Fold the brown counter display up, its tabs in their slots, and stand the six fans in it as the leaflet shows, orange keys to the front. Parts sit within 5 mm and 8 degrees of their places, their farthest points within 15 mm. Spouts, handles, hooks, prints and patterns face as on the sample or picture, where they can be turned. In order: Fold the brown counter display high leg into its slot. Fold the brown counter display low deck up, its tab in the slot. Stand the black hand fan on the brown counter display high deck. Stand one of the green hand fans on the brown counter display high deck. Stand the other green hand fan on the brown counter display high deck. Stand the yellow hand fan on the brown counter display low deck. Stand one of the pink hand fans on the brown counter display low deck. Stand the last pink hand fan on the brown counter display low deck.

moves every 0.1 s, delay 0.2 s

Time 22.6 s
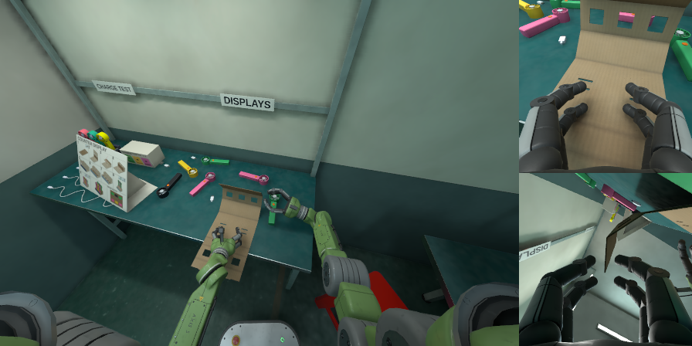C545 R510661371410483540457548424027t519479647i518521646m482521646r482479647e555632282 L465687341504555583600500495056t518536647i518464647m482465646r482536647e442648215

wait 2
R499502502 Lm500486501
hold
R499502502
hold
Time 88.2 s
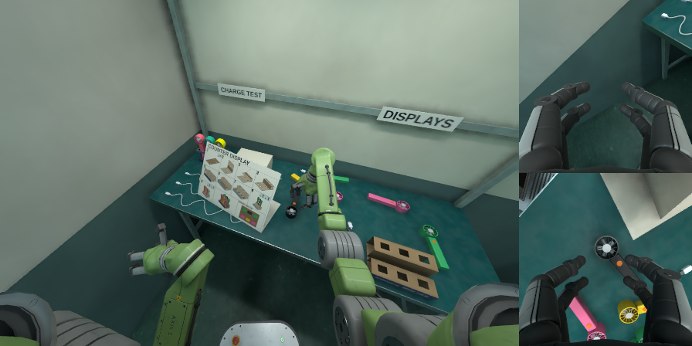C545 R548667371486599500445492583056t519464647i518536647m482536647r482465647e552621296 L413640300423557527560553560045t518530647i518469647m482469647r482531647e444647221

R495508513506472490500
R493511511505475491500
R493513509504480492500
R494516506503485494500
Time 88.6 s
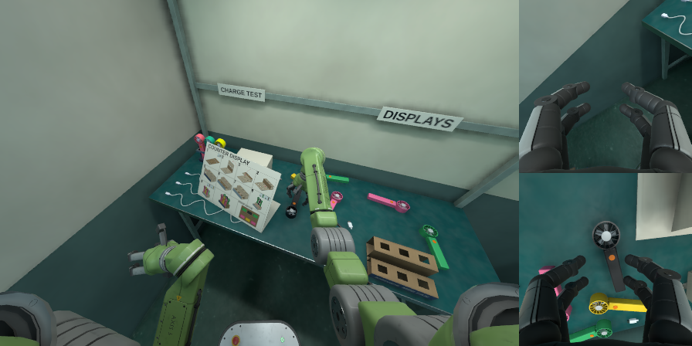C545 R547670377499600505416496555056t519464647i518536647m482536647r482465647e548623298 L413640299423557527560553560045t518530647i518469647m482469647r482531647e444647221

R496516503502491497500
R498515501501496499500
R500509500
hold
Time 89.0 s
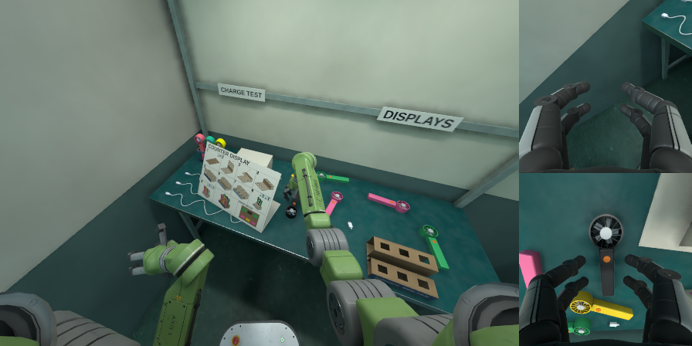C545 R545677379504600507409500541056t519464647i518536647m482536647r482465647e546625298 L413641299423557527560553560045t518530647i518469647m482469647r482531647e444647221

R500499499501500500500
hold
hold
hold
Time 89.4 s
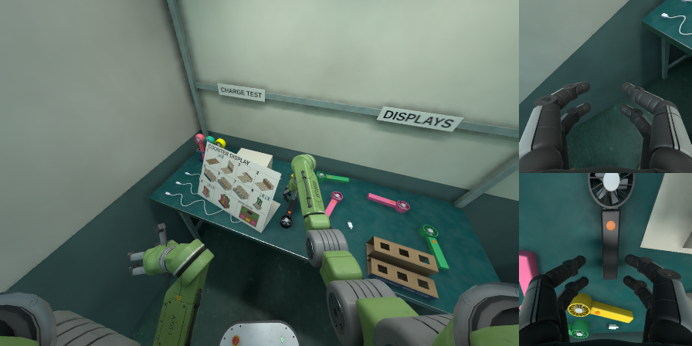C545 R545678379504600508409500541056t519464647i518536647m482536647r482465647e546626298 L413640299423557527560553560045t518530647i518469647m482469647r482531647e444647221

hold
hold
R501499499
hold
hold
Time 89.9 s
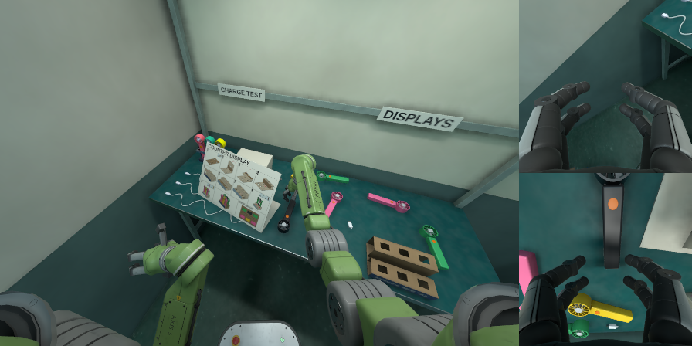C545 R545678379504600508409500541056t519464647i518536647m482536647r482465647e546626298 L413640299423557527560553560045t518530647i518469647m482469647r482531647e444647221

hold
R496499488t500505500i500495500m500495500r500505500
R492499477t500509499i500487498m500487498r500513498
R488500468t500502500i500498500m500498500r500502500
R487500466t500505499i500493499m500493499r500507499
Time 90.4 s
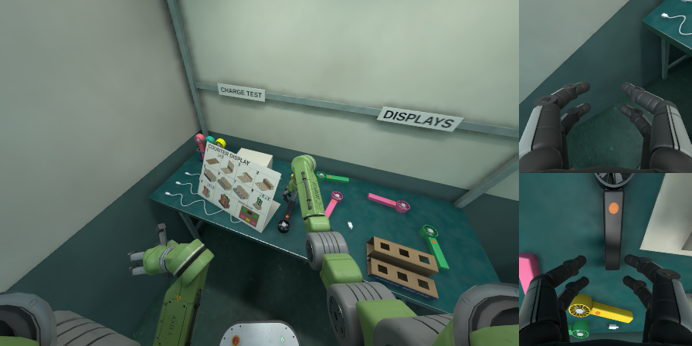C545 R544678375504600508409500541047t519468647i518532646m482531647r482469646e545628293 L413641299423557527560553560045t518530647i518469647m482469647r482531647e444647220

R486501468t500499501i500503501m500503501r500497501
R485503474t500499500m500502500
R484504484499501500500
R484504492r500498500
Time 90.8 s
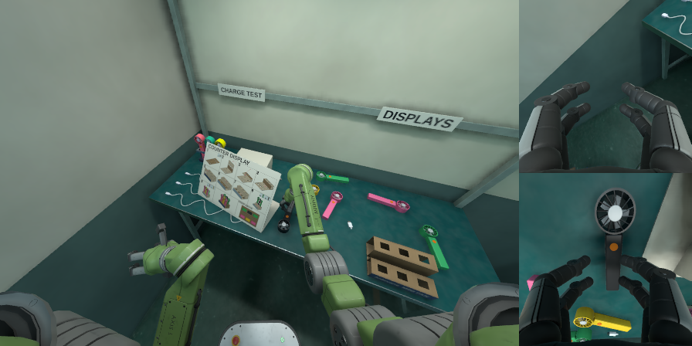C545 R538678363504600509409500541044t519470647i518530646m482529647r482471647e544634283 L413640300423557527560553560045t518530647i518469647m482469647r482531647e444647221

R491503497
R497501498
hold
hold
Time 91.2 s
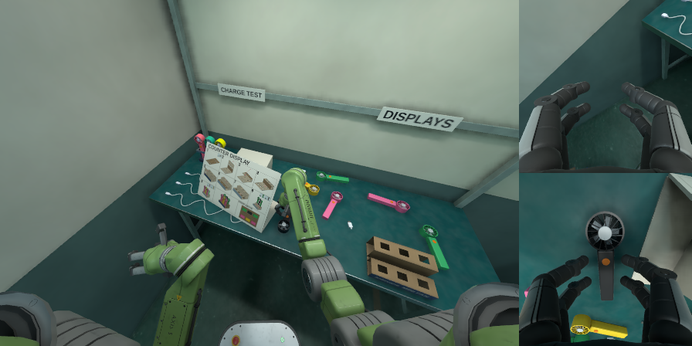C545 R534680361504600508409500542046t519469646i518531647m482531646r482469647e542634281 L413641300423557527560553560045t518530647i518469647m482469647r482531647e444647221

R501505500t500502500i500499500m500499500r500501500
R500511500t500504500i500493499m500493499r500507499e500507501 Le500499501
R500515501t500502500i500499500m500499500r500501500
R500515501
R500515501t500499500
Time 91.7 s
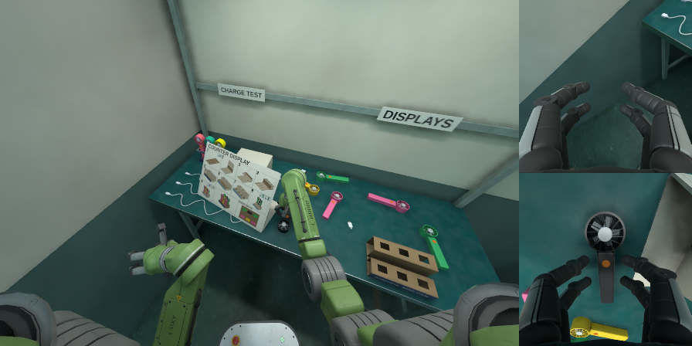C545 R534683361504600508409500542041t519471646i518528646m482528646r482472646e542636282 L413640300423557527560553560045t518530647i518469647m482469647r482531647e444647221

R501512500501499501500r500499500
R501507500
hold
hold
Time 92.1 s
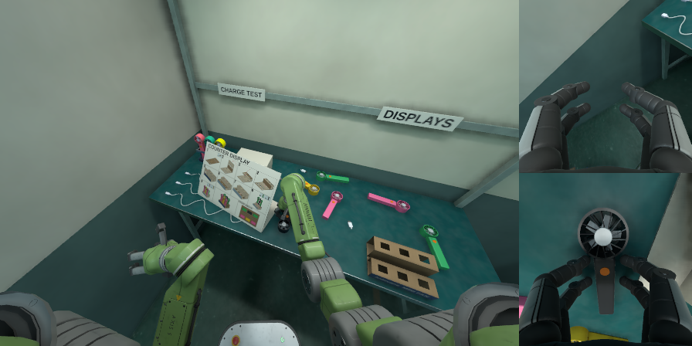C545 R534688362503600508409499541043t519471646i518529647m482530646r482471647e543637281 L413640300423557527560553560045t518530647i518469647m482469647r482531647e444646221

hold
Rt500505500i500495500m500495500r500505500
hold
Ri500495500r500505500
Rt500505500i500495500m500496500r500505500
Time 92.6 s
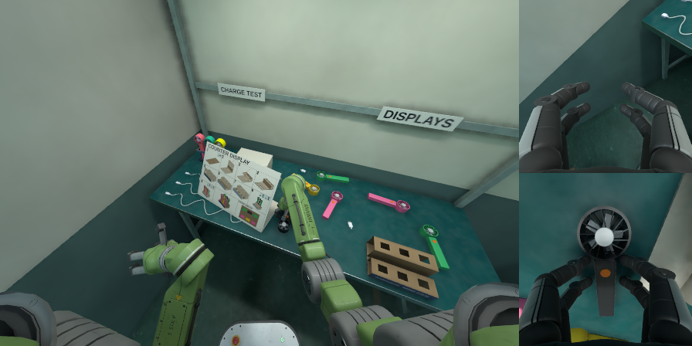C545 R534689362503600508409499541036t519474646i518526647m482527646r482474646e543637281 L413640300423557527560553560045t518530647i518469647m482469647r482531647e444646221

Ri500495500m500496500r500505500
Rt500504500i500495500m500496500r500505500
Rt500499500i500499500m500496500r500505500
Rt500505499i500491498m500492498r500508498
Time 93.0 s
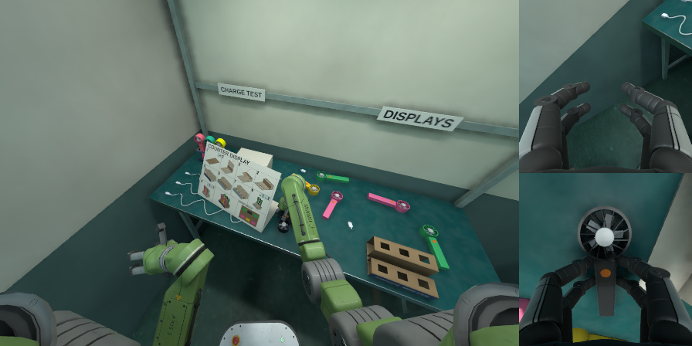C545 R534689362503600508409499541028t519478647i518522647m482523646r482478647e543637281 L413640300423557527560553560045t518530647i518469647m482469647r482531647e444647221

Rt500519492i500473488m500474489r500526488
Rt500531485i500458476m500459477r500541476
R501496499t500533482i500455471m500456472r500545471
R502490498
R506484496500502501500
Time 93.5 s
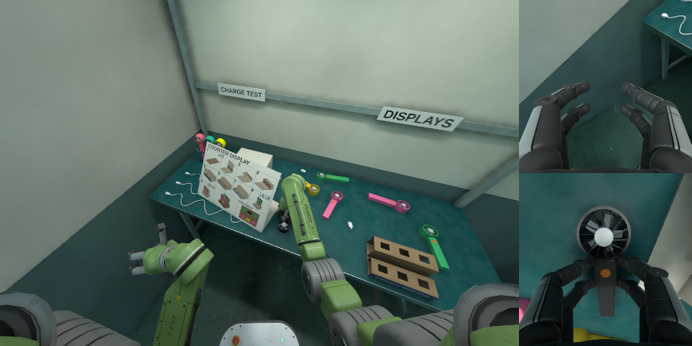C545 R534689362503600508409499541023t519481646i518520646m482520646r482481646e543637281 L413640300423557527560553560045t518530647i518469647m482469647r482531647e444646221

R512479494501505504500
R521475492503509510500
R531472489505514515500
R539472485507519521500
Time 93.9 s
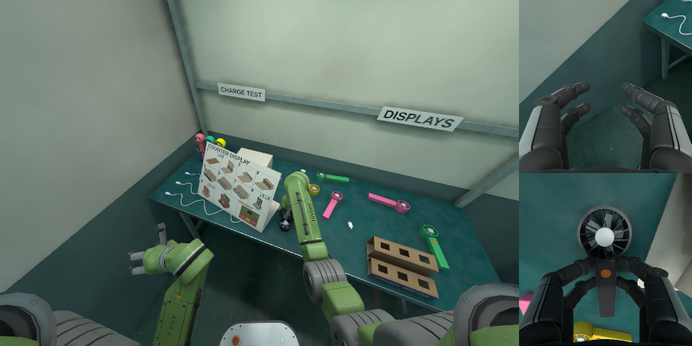C545 R537682360499600510411495545023t519481645i518520646m482520646r482481646e546637279 L413640300423557527560553560045t518530647i518469647m482469647r482531647e444646221

R545473481509524525500
R550474478510527528500
R553475476510528529500
R554476474511529528500
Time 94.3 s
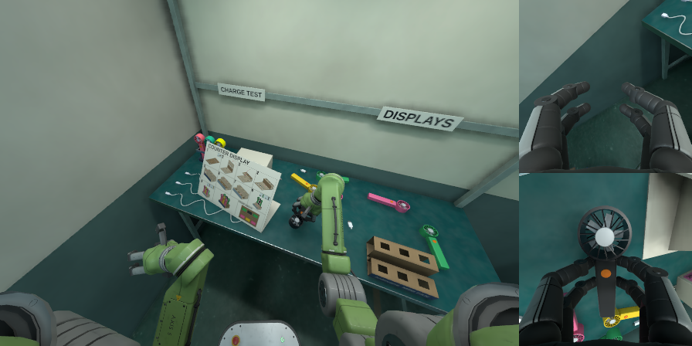C545 R553670354474593525434464566023t519481645i518520646m482520646r482481646e555639266 L413640300423557527560553560045t518530647i518469647m482469647r482531647e444646221

R554477472511530528500
R554478471511531527500e500508470 Le500499500
R554478470512531527500
R553480469512531527500
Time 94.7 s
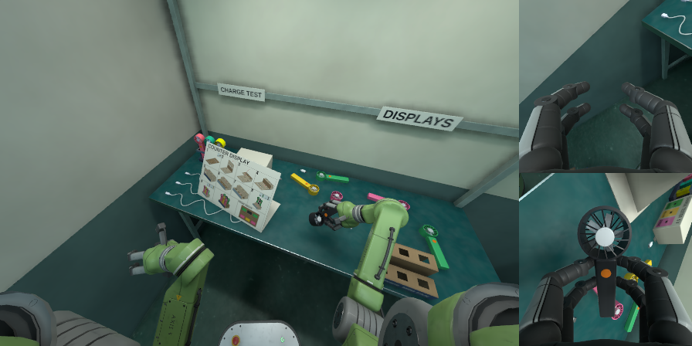C545 R575659345456572554486435575023t519481645i518520646m482520646r482481646e558641252 L413640300423557527560553560045t518530647i518469647m482469647r482531647e444646221

R553481468512531527500
R553482467513531528500
R552484467513531528500
R550487467513531529500
